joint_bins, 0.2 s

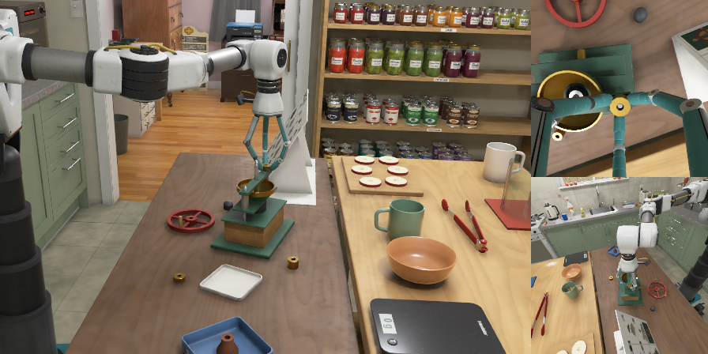R joints 85 9 -86 65 83 -91 26, 689 9 177, 0 0 -100, 87 50 0, 21, tips 0 -16 198, 15 9 198, -15 8 198. Torso joints 475. Base. Camera 564 -1395 700, 8 93 -37, 100 -8 3

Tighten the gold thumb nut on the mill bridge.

127 128 130 128 126 127 212 9 128 128 128 128 128 128 128 128 128 129 128 128 128
